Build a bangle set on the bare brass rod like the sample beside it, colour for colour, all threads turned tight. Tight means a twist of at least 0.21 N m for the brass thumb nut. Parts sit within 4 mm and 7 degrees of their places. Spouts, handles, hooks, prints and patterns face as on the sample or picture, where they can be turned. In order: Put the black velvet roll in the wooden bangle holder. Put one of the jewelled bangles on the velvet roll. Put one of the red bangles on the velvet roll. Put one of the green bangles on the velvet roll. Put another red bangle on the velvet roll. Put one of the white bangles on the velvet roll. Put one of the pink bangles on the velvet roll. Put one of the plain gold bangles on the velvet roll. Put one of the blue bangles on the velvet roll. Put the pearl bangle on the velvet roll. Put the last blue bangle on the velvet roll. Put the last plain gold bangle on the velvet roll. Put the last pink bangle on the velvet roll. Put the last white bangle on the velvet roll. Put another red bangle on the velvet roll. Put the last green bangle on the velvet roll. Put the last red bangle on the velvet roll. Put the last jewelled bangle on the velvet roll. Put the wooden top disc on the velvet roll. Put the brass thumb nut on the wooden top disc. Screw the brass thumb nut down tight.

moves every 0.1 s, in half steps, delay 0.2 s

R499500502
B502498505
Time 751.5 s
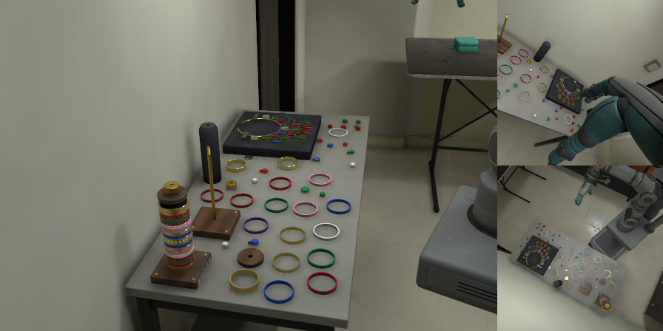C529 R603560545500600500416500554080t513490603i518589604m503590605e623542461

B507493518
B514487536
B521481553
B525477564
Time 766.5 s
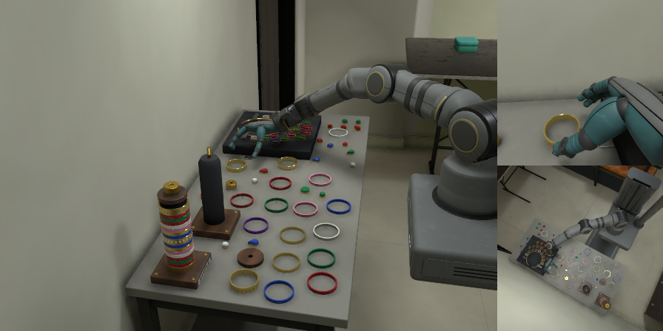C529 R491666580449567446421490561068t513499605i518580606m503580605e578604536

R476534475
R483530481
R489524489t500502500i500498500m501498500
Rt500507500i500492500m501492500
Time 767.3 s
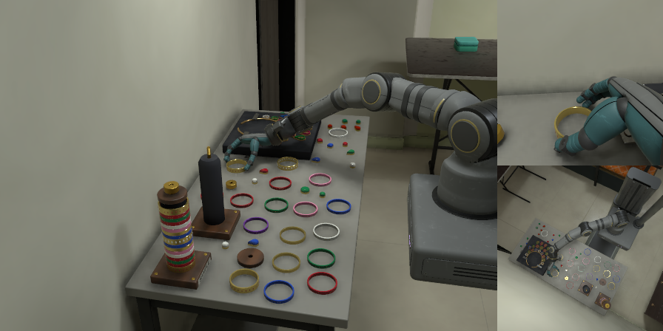C529 R487673575449567446421490561061t513503605i518576606m504577605e576608534

Rt500501500i500498500m500496500
Rm500499500
Rt500504500i500498500m500497500
Rt500507500i500497500
hold
Rt500507500i500497500m500496500
Rm500495500
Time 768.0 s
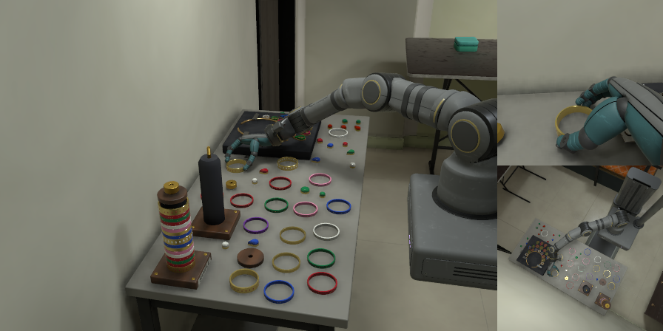C529 R487673575449567446421490561052t513508605i517570606m504576606e576608534

hold
Rm500494499
hold
Rt500506499i500499499
hold
R501496498
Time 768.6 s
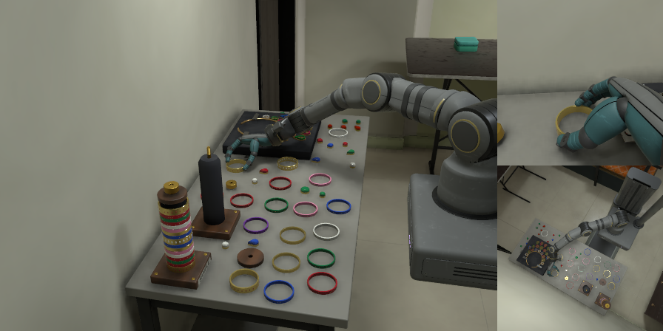C529 R487673575449567446421490561051t513508605i517568605m504576605e576608534

R501486498500498500500
R499474496500494500500
R497448489500488500500
R495420474500480500500
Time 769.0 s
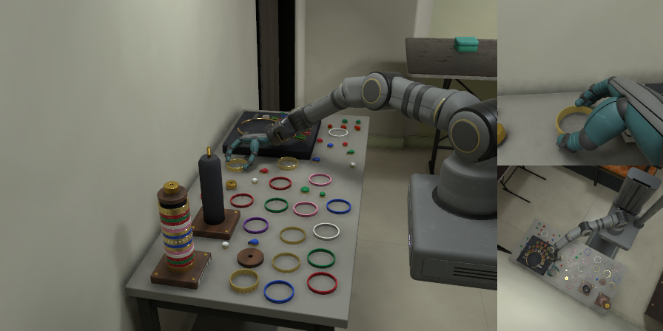C529 R487671575450567445421490560050t513508604i517567605m504576605e576607534

R491396456500472500500t499505500i500501501m500495500
R487386440500468500500
R485388427500468500500
R484392417498468499500i500499500m500494500
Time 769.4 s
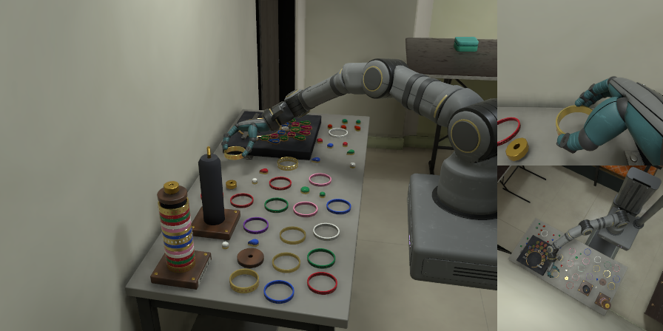C529 R486656569458567439413490548051t513508604i517568605m503576605e576596533

R483398410498468499500t500506500
R483404404498468499500t500508500i500498500m500493500
R482410400500468500500
R481414395500468500500
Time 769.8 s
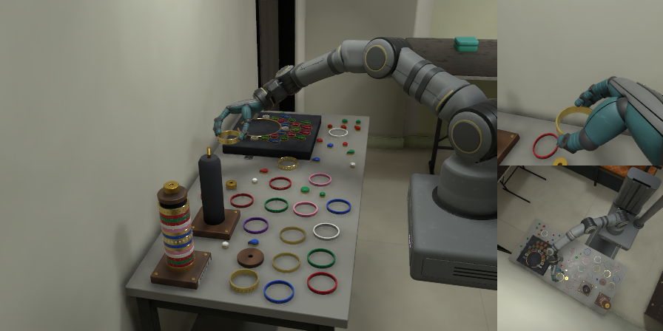C529 R483638553471567431405490531050t513508604i517567605m503576606e575584528

R480420393500468500500m501493499
R479426388500466500500t500506500
R478438384500468500500e481468457
R478450378500468500500t499505500i500501500m500494500
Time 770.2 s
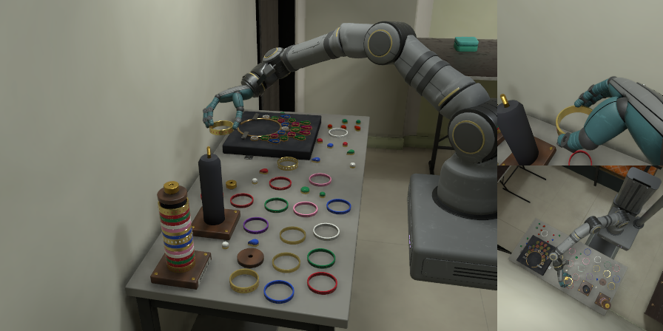C529 R481623534485567427401490512050t513508605i517566606m503576605e573575521

R479466380498470499500
R481484389498472499500t500507500
R485502411500478500500t500508499i500499499m500493499
R489512437500484500500
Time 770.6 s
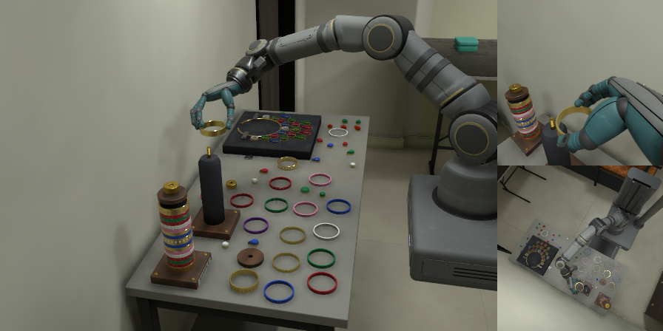C529 R478617513499567426401490493050t512508605i517567606m503576606e570571514

R493510465500490500500i500499500
R498506485
R499502496t500505500i500501500m501494499
Rt500504500i500502500
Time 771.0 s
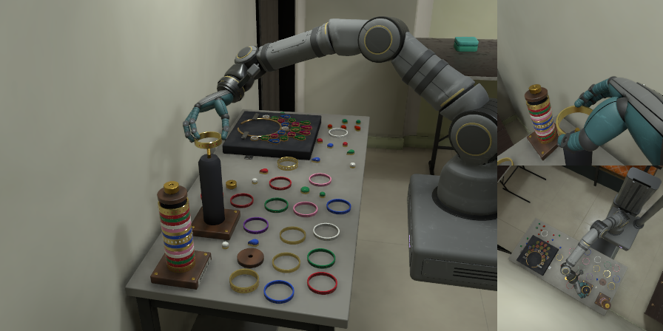C529 R476618505504567426402490485049t512508604i517566605m503576605e568572512

Rt500503500i500503500m501495500
Rt500503500
Rt500506500i500499500m500494500
R501502502t500509500
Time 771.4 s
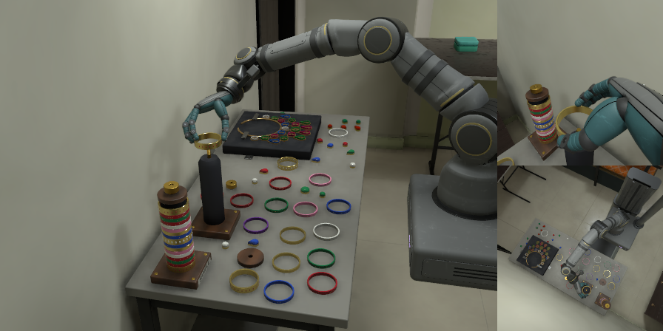C529 R476618504504567426402490485051t512507604i517568605m504575605e568572512

R499516502i500497500
R499536502
R498558501m500493499
R499576502
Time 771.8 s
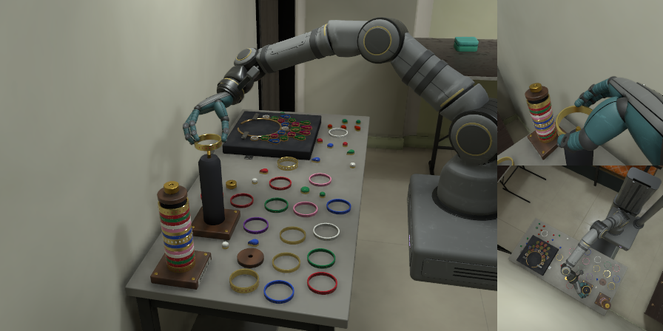C529 R476621505504567426402490485049t513509605i517566605m503576606e567573513

R499598502t500506500i500501500m500494499
R500614500t500505500i500502500
R500622500t500504500
R502624501t500506500i500497500
